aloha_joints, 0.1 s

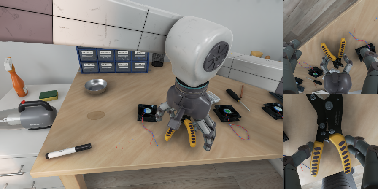R joints 127 42 -108 78 -79 85 -31, 698 -231 40, 0 -2 -100, -42 -91 2, 62, tips 0 -41 145, 12 35 146, -12 41 147. L joints 152 -2 -118 78 -48 65 114, 575 -161 153, 15 -14 -98, 66 75 -1, 123, tips 0 71 145, 12 -70 147, -12 -70 147. Torso joints 72. Camera 313 -12 464, 80 -11 -59, -10 -99 4
[2.661, -0.029, -2.060, 1.356, -0.841, 1.139, 1.984, 0.98, 0.000, 0.071, 0.145, 0.012, -0.070, 0.147, -0.012, -0.070, 0.147, 2.222, 0.726, -1.888, 1.361, -1.372, 1.481, -0.543, 0.50, 0.000, -0.041, 0.145, 0.012, 0.035, 0.146, -0.012, 0.041, 0.147, 0.072]

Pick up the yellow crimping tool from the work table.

[2.630, -0.126, -2.099, 1.306, -0.896, 1.087, 2.322, 0.98, 0.000, 0.071, 0.146, 0.012, -0.071, 0.147, -0.012, -0.071, 0.147, 2.202, 0.732, -1.896, 1.376, -1.381, 1.460, -0.527, 0.38, 0.000, -0.016, 0.139, 0.012, 0.013, 0.142, -0.012, 0.022, 0.144, 0.073]
